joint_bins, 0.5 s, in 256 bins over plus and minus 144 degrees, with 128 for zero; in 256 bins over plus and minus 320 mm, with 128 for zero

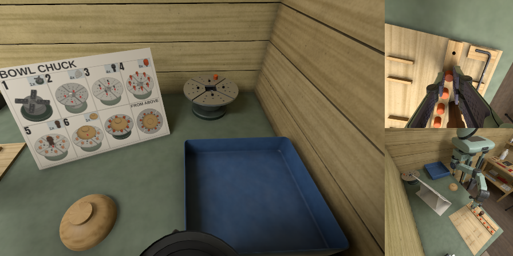R joints -105 101 85 59 84 100 118, 399 624 905, 0 1 -100, -96 -27 0, 15. Torso joints 598. Base. Head -2 45. Camera 237 -3 1330, 71 -2 -71, -3 -100 0

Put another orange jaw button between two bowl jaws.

127 133 124 136 124 132 121 17 128 128 128 128 128 128
